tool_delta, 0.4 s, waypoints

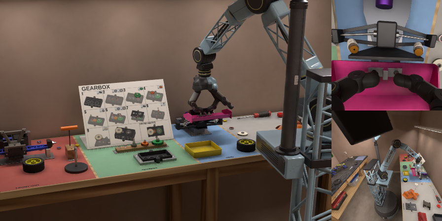R 191 706 2320, 4 100 3, 93 -5 35, 22, tips 0 -24 157, 30 125 157, 0 22 160, -30 125 157. Base. Camera 1720, 0 29 96, 100 0 0

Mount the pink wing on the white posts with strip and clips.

R504508460501500500532t500482509i500500500m500518508r500500500
